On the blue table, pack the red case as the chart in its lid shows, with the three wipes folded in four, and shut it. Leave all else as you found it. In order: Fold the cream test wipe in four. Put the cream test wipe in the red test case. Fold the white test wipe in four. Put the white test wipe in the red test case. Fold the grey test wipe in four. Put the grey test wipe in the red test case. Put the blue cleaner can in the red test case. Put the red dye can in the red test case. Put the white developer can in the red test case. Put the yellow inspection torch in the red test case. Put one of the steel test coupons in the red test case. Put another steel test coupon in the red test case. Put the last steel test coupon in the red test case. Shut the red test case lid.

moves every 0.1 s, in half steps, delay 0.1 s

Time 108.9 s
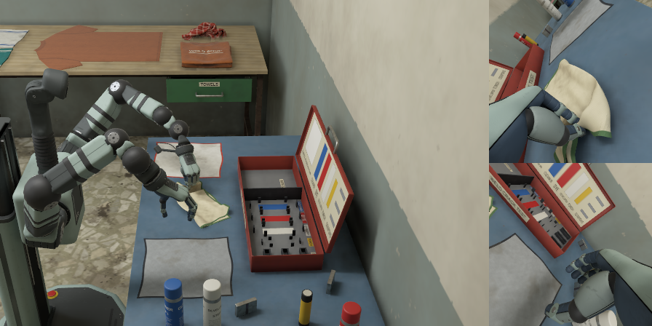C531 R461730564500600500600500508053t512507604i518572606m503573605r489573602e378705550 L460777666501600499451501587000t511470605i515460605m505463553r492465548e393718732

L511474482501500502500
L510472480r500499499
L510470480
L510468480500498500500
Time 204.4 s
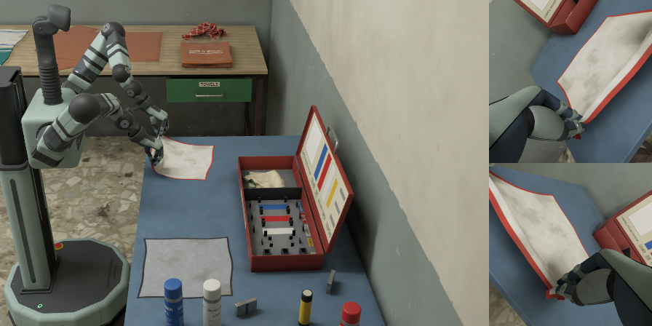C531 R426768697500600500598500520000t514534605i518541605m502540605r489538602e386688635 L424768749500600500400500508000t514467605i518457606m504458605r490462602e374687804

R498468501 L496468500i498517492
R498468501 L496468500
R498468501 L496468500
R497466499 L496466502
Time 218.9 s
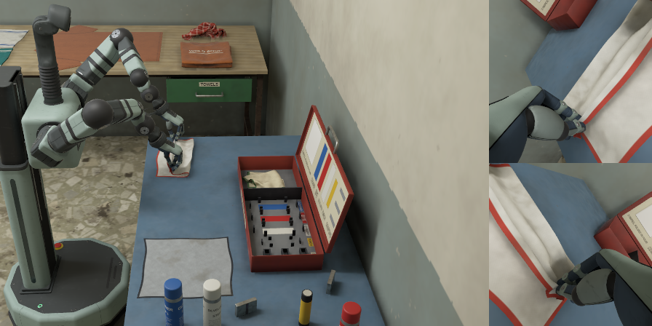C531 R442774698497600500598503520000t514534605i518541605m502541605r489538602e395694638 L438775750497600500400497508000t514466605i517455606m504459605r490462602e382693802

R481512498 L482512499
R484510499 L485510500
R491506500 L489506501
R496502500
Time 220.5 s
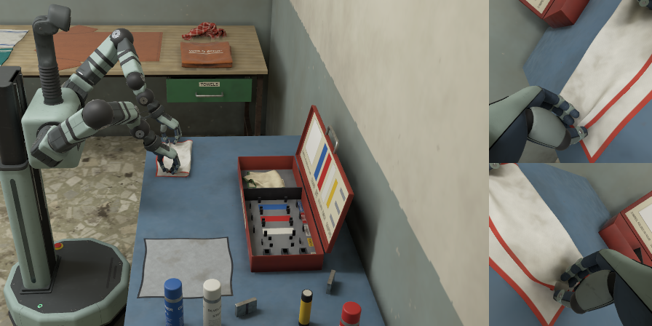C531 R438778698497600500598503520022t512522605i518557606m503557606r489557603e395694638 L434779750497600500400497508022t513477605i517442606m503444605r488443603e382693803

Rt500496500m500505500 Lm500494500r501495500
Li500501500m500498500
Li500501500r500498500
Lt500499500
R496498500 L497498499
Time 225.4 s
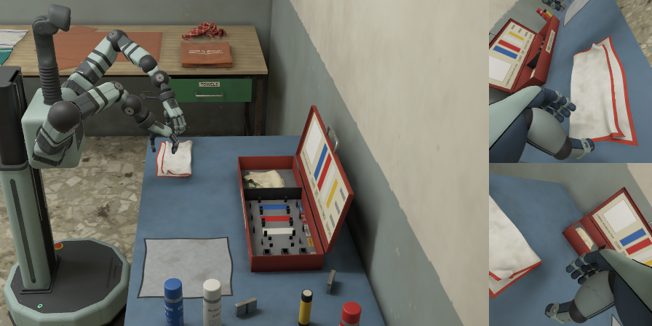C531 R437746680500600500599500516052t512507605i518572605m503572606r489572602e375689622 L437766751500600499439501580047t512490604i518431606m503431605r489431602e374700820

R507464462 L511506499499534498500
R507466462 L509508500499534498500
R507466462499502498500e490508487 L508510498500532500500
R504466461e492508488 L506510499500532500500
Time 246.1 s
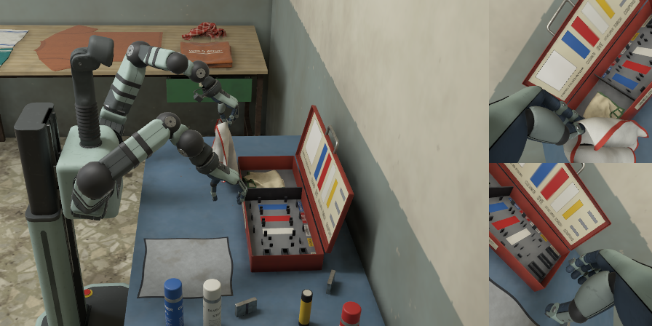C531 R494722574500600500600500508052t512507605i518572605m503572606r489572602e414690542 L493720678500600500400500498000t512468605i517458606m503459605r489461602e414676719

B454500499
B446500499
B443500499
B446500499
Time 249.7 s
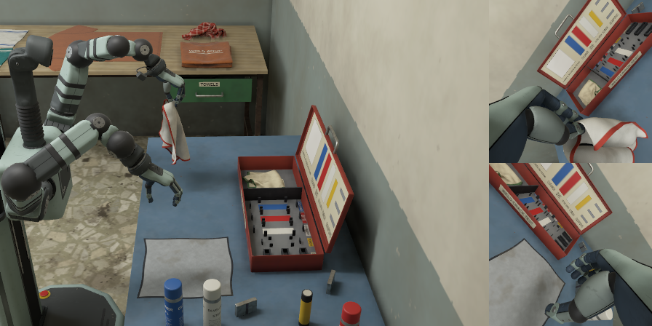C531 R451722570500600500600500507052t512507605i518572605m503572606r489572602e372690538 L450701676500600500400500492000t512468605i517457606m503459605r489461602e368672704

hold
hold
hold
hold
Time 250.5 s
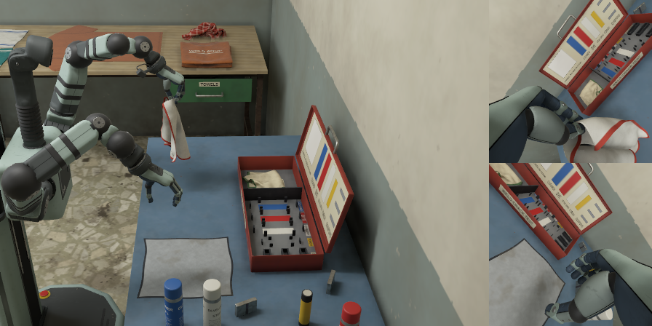C531 R451722570500600500600500507052t512507605i518572605m503572606r489572602e372690538 L450699676500600500400500492000t512468605i517457606m503459605r489461602e368672702

L497500503
hold
hold
hold
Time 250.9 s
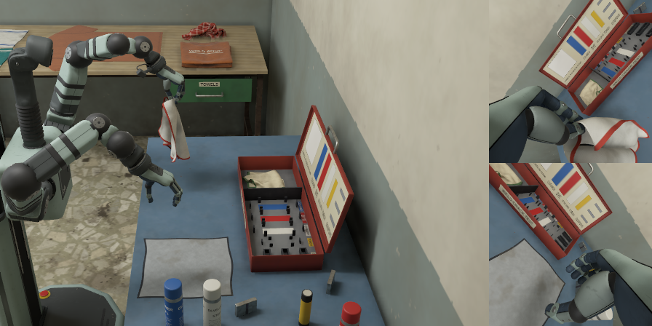C531 R451722570500600500600500507052t512507605i518572605m503572606r489572602e372690538 L450699676500600500400500492000t512468605i517457606m503459605r489461602e368672702

hold
hold
hold
R498502514507500501500
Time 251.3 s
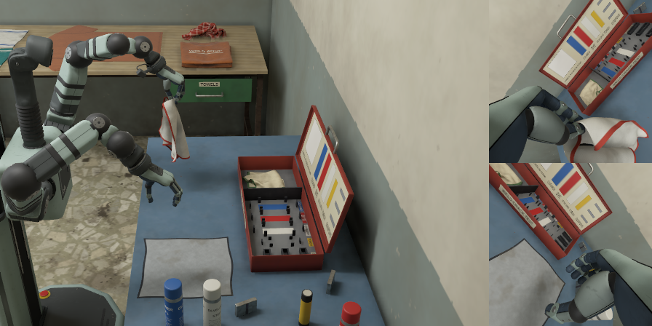C531 R451722570500600500600500507052t512507605i518572605m503572606r489572602e372690538 L450699676500600500400500492000t512468605i517457606m503459605r489461602e368672702

R497506526516500501500
R495506531518500501500
R495506533520500500500
R496508535521500502500
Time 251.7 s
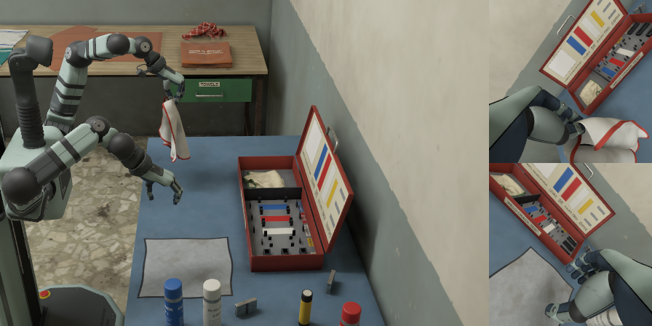C531 R451724576499599511600500507052t512507605i518572605m503572606r489572602e372692537 L450699676500600500400500492000t512468605i517457606m503459605r489461602e368672702

R497510537523500502500
R496510539525500502500
R496512539525500502500
R496512539525500502500e516532482
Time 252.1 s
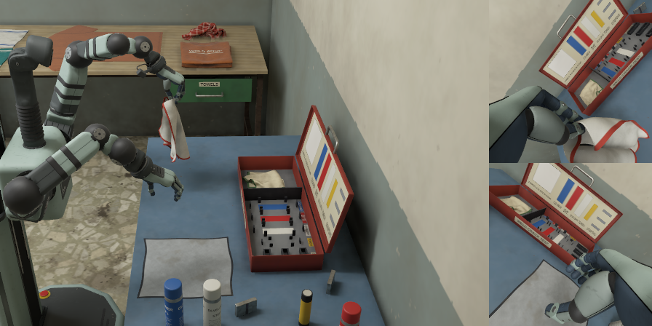C531 R451726584498596528600500507052t512507605i518572605m503572606r489572602e374696533 L450699676500600500400500492000t512468605i517457606m503459605r489461602e368672702

R497512541527500501500e519540480
R498514543527500501500e516538482
R497514546529500502500
R497514546529500502500
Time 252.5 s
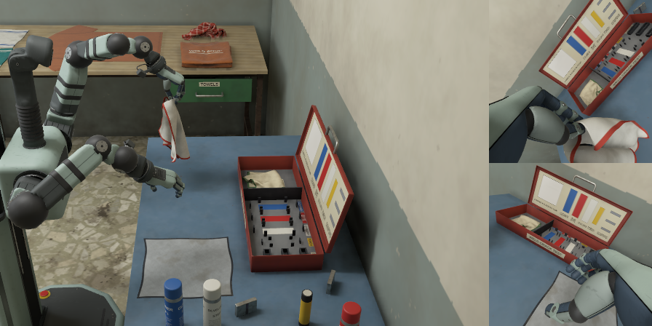C531 R450729594497588547600500507052t512507605i518572605m503572606r489572602e377704529 L450699676500600500400500492000t512468605i517457606m503459605r489461602e368672703

R497516546529500502500
R498516547532500503500
R498516547532500503500
R499518547532500503500
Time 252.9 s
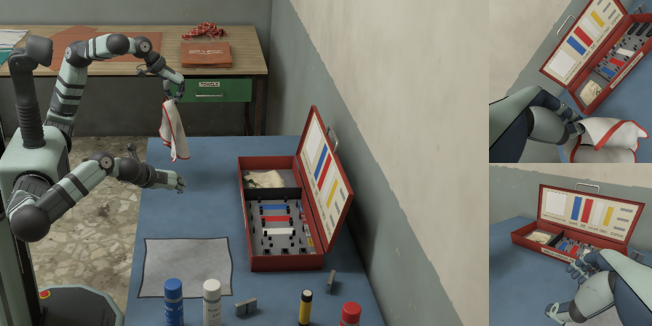C531 R450733605495575566600500507052t512507605i518572605m503572606r489572602e378711526 L449699676500600500400500492000t512468605i517457606m503459605r489461602e368672703

R499520547534500502500
R501520546533500500500
R501518546531500501500
R501520546532500503500
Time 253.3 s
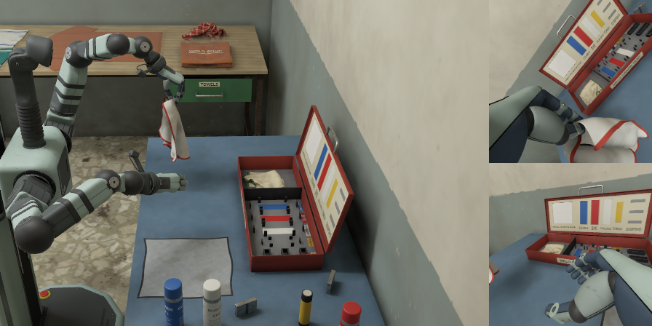C531 R451737615494556583600500508052t512507605i518572605m503572606r489572602e380718524 L450699676500600500400500492000t512468605i517457606m503459605r489461602e368672703

R499520547534500502500
R500518548534500502500
R500518548532500503500
R500518548532500503500
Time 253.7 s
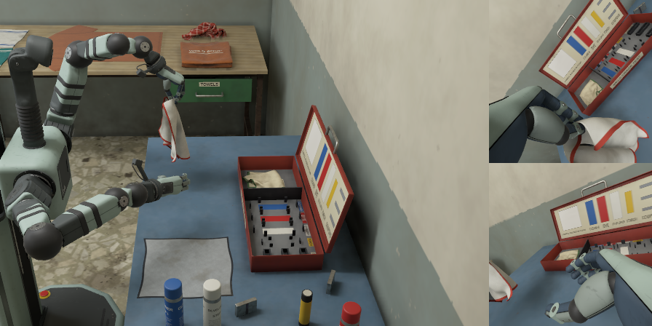C531 R451740626492533594600500508052t512507605i518572605m503572606r489572602e384723524 L449699676500600500400500492000t512468605i517457606m503459605r489461602e368672703

R499516551529500502500
R498514552523502502500
R498512554518502501500
R497510556515500500500
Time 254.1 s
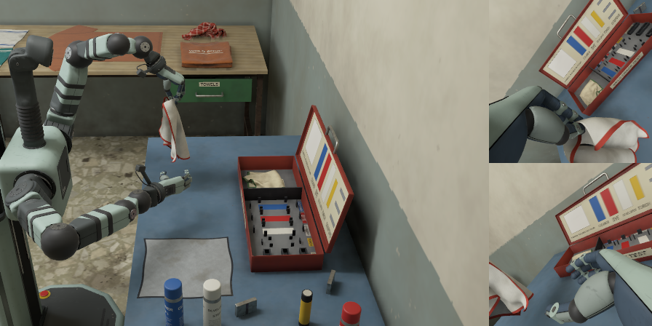C531 R452743637492514599600501508052t512507605i518572605m503572606r489572602e393727528 L450699676500600500400500492000t512468605i517457606m503459605r489461602e368672703

R497510554513500500500
R498508552512500501500
R498506552512500501500
R495502551509500500500
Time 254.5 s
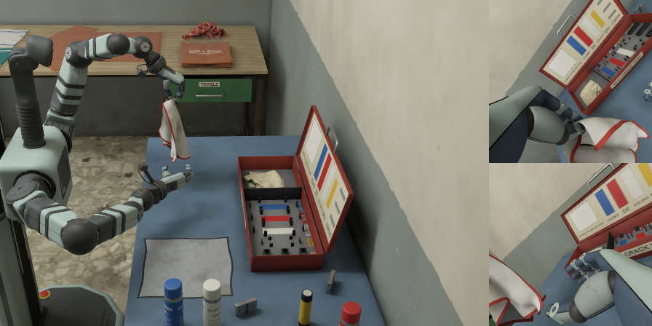C531 R452745649492504600600500508052t512507605i518572605m503572606r489572602e403729536 L450699676500600500400500492000t512468605i517458606m503459605r489461602e368672703

R493500547506500499500
R494500545
R495500542 L496498502
R494498540
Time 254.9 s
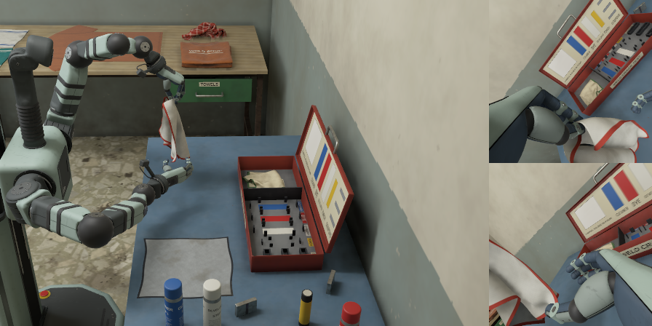C531 R451745659492500600600500508052t512507605i518572605m503572606r489572602e410730544 L449699676500600500400500492000t512468605i517458606m503459605r489461602e368672703

R495498537
R494498536
R495498533
R496498520
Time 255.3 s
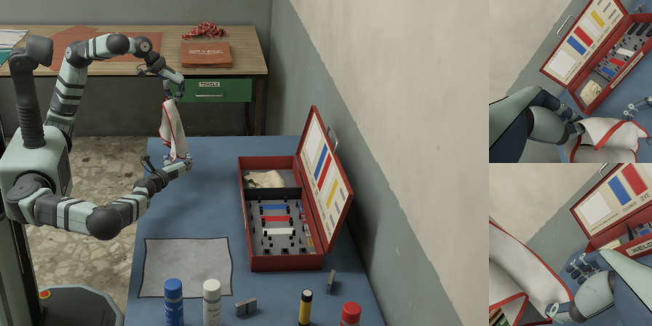C531 R450745668492500600600500508052t512507605i518572605m503572606r489572602e415729552 L449699676500600500400500492000t512468605i517458606m503459605r489461602e368672703

hold
hold
hold
hold
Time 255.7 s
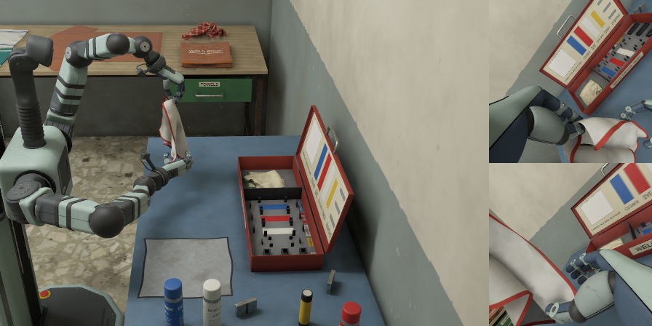C531 R450745669492500600600500508052t512507605i518572605m503572606r489572602e416729554 L449699676500600500400500492000t512468605i517458606m503459605r489461602e368672703

R498500501
hold
hold
hold
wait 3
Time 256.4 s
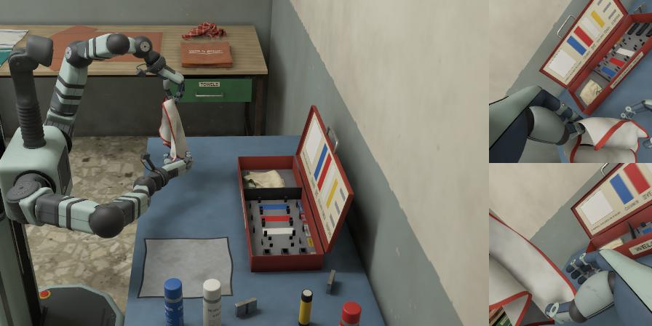C531 R450745669492500600600500508052t512507605i518572605m503572606r489572602e416729554 L449699676500600500400500492000t512468605i517458606m503459605r489461602e368672703

hold
Rt500502500i500498500m500499500r500499500
Rt500505500i500495500m500495500r500496500
Rt500506500i500494500r500495500
Ri500494501m500495500r500495500
Rt500504500i500495501m500495500r500495500
Rt500504500i500495500m500494500r500495500
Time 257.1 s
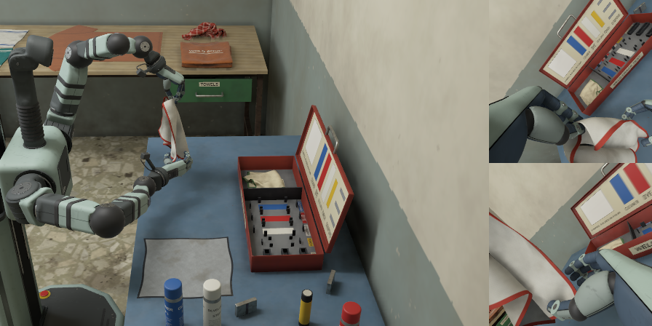C531 R450745669492500600600500508042t512512605i518566605m503567606r489567602e416729554 L449699676500600500400500492000t512468605i517458606m503459605r489461602e368672703

Rt500504500i500494500m500494500r500494500
Rt500504500i500493500m500494500r500494500
Rt500504500i500494500m500494500r500494500
Rt500504500i500493500m500494500r500494500
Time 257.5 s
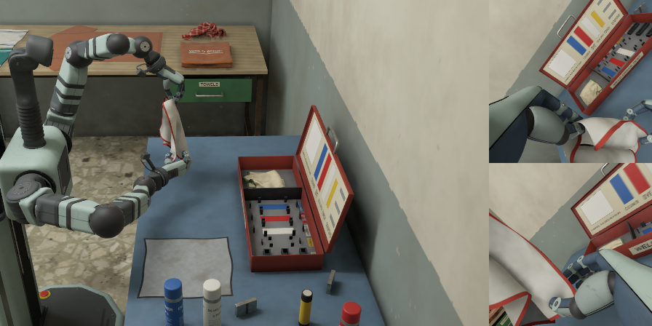C531 R450745669492500600600500508031t513516605i518560606m503560606r489561603e416729554 L449699676500600500400500492000t512468605i517458606m503459605r489461602e368672703

Rt500504500i500493500m500494500r500494500
Rt500505500i500494500m500494500r500494500
Rt500505500i500493500m500494500r500494500
Rt500505500i500493500m500494500r500494500
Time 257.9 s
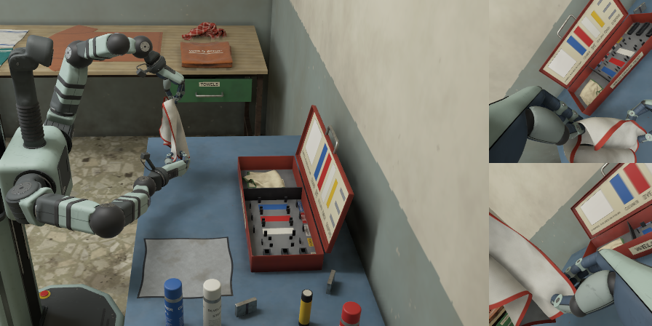C531 R450745669492500600600500508019t513521605i518552606m503553606r489554603e416729554 L449699676500600500400500492000t512468605i517458606m503459605r489461602e368672703

Rt500505500i500493500m500494500r500494500
Rt500505500i500494499m500494499r500494499
Rt500506500i500493499m500494500r501494499
Rt500506500i500494498m500494500r501494500
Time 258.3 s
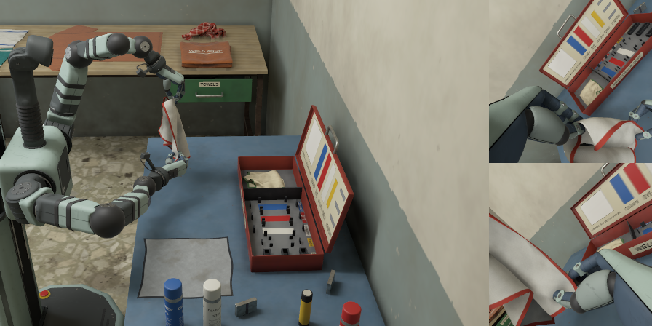C531 R450745669492500600600500508006t513527605i518544606m503546606r489547603e416729554 L449699676500600500400500492000t512468605i517458606m503459605r489461602e368672703

Rt500506500m500495500r500495500
Rt500506499m500495499r500495500
Rt500508499
Rt501508498i499496499
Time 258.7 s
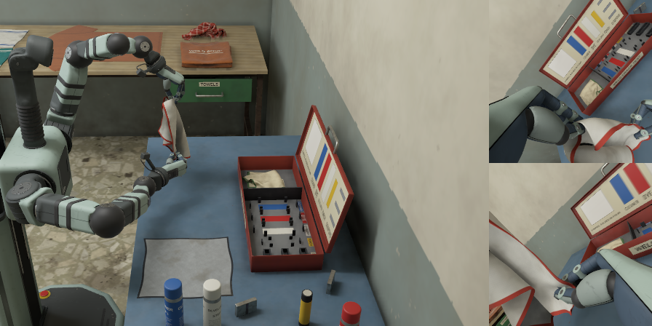C531 R450745669492500600600500508000t512530606i518540605m503540606r489540602e416729554 L449699676500600500400500492000t512468605i517458606m503459605r489461602e368672703

Rt502517494i498491496m501496498
Rt503525489i498486493m501493496
Rt504528487i498484492m501492495
hold
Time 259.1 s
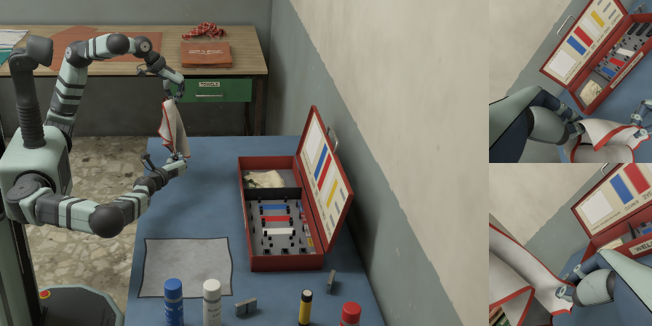C531 R450745669492500600600500508000t511532605i516540605m504539605r490538602e416729554 L449699676500600500400500492000t512468605i517458606m503459605r489461602e368672703

Rt504526488
Rm501492496
hold
hold
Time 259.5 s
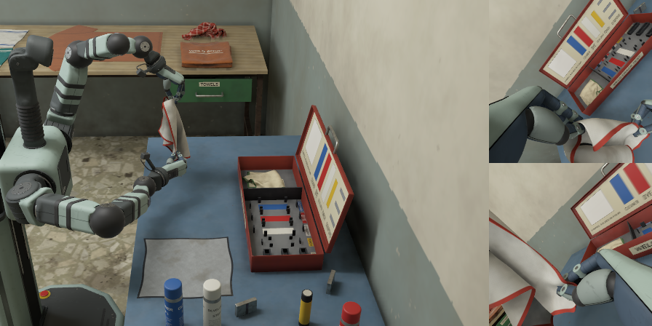C531 R450745669492500600600500508000t512534604i518540605m503539605r490538602e416729554 L449699676500600500400500492000t512468605i517458606m503459605r489461602e368672703

hold
hold
hold
hold
hold
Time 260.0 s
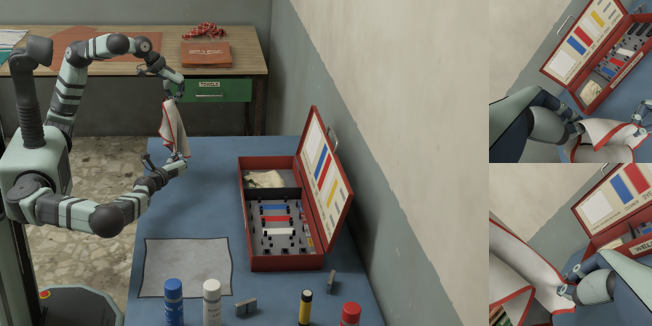C531 R450745669492500600600500508000t512534604i518540605m502538606r490538602e416729554 L449699676500600500400500492000t512468605i517458606m503459605r489461602e368672703

hold
hold
hold
hold
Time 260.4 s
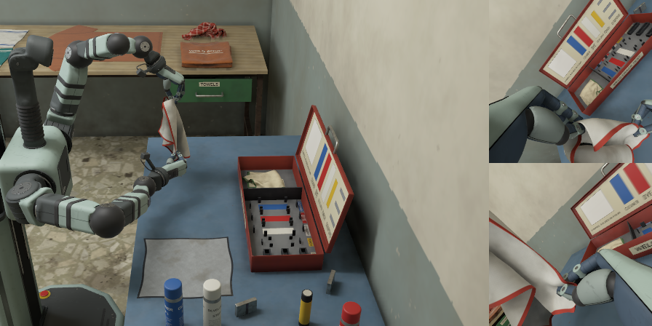C531 R450745669492500600600500508000t512534604i518540605m502538606r490538602e416729554 L449699676500600500400500492000t512468605i517458606m503459605r489461602e368672703

hold
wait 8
R499494489494500501500 L497500503
R501490478488500499500 L498502505498502501500
R499486474486500498500 L495502504496504500500
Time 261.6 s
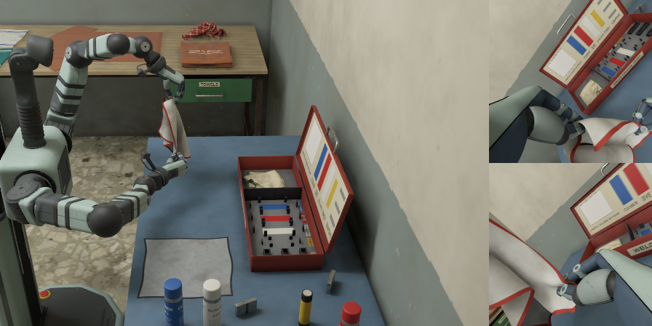C531 R450745667492503600600500508000t512534604i518540605m502538606r490538602e415728553 L450700677500600500400500492000t512468605i517458606m503459605r489461602e368672703

R500486471484500499500 L496504506
R502484471484500499500 L497504508497502499500
R500482471482500499500 L498504505497504499500
R501482469482500499500 L498506505496504500500
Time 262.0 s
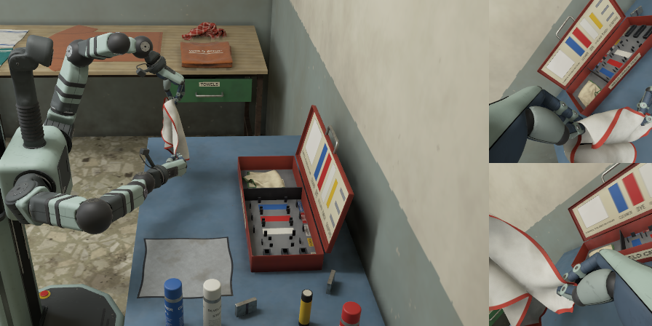C531 R451742661492515599600500508000t512535604i518540605m502538606r490538602e410721547 L449701678500600497400500495000t512468605i517458606m503459605r489461602e368672706

R501480469479500498500 L498508505496504500500
R501478469479500498500e472472482 L498508505496504500500
R499476470479500498500e473474484 L497508503496504500500
R500476471477500498500 L497510503496504500500
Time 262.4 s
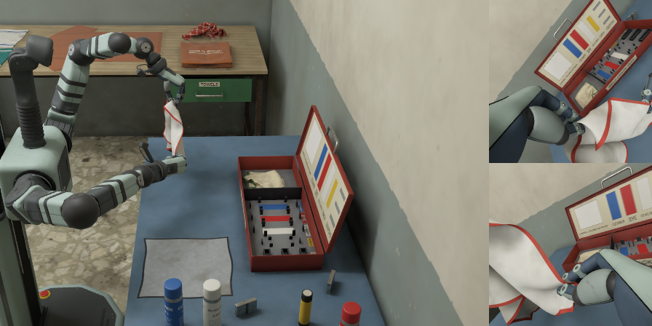C531 R452739653493529595600500507000t512535604i518541605m502538606r490538602e403714542 L449703679500600494400500498000t512468605i517458606m503459605r489461602e368673711

R501472473477500498500 L497510503496504500500
R500472476474498497500 L497512503492504502500
R500470476470496496500 L499514503489504501500
R502468475468494497500 L499518503487506500500
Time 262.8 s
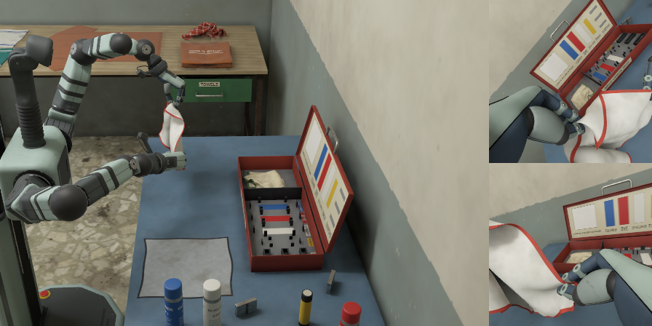C531 R452733647493547588600499508000t512535604i518541605m502538606r490538602e397706541 L449705679499599489400499501000t512468605i517458606m503459605r489461602e368675716

R500466476468494497500 L497520503487506500500
R499466478469496495500 L498520501487504501500
R499464478469496495500 L498522501487504501500
R502464479468496497500 L497522499485504500500
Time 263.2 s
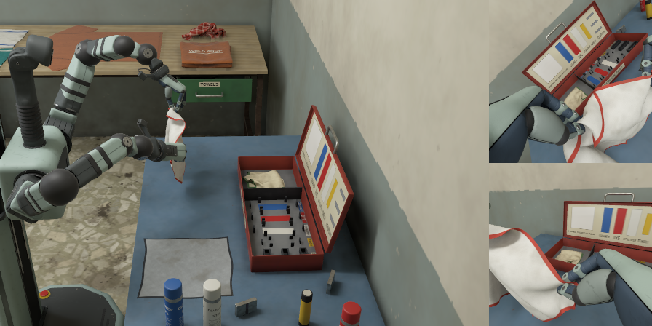C531 R452727641492567574599499512000t512536604i518541605m502538606r490538602e392697544 L449710679498598479400499505000t512468605i517458606m503459605r489461602e370678724

R501462482468496497500 L498524501485504500500
R499464489469494495500 L498524501487506500500
R498464492469494495500 L499524498487504501500
R497464495470496496500 L498522496487502501500
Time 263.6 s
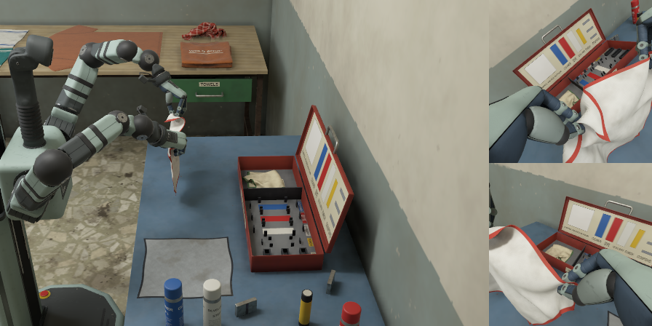C531 R453719637492583556599499516000t512536604i519541605m502538606r490538602e388688551 L449716678497595469400500509000t512468605i517458606m503459606r489461602e371684733

R497464499471498496500 L497522495485502500500
R498466501471498494500 L498522492485502500500
R498466501471498494500 L499522489487500501500
R497468499473498495500t503522489 L500520485487500501500
